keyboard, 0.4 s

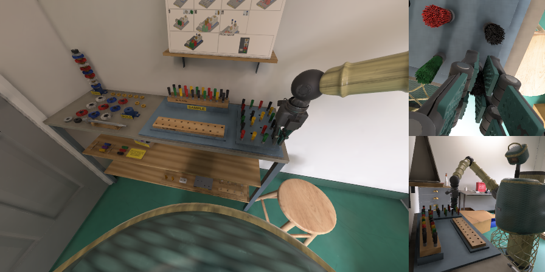R 304 422 381, 0 100 0, 98 0 -21, 9. Base. Camera 486, 0 73 68, 100 0 0

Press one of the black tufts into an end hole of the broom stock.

> r20 x9
